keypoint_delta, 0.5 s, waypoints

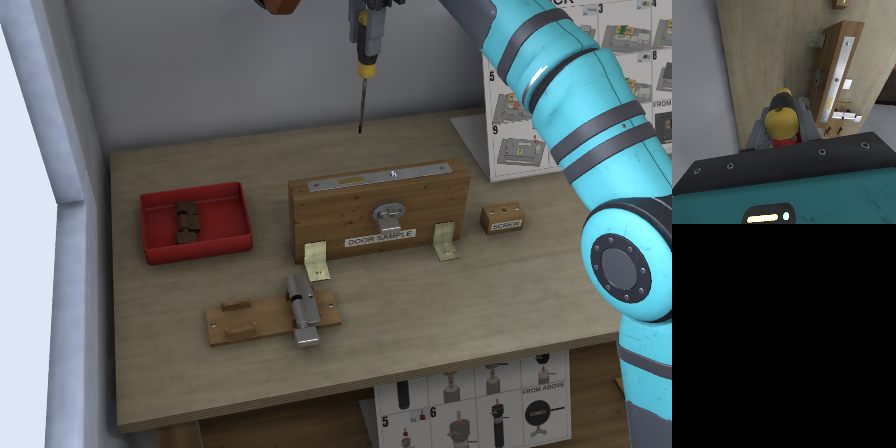R 51 519 944, 0 100 1, 51 1 -86, 32. Base. Camera 800, 1 68 73, 100 -2 0

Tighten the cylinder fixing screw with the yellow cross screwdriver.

R528468395496500482504500514 B500500500
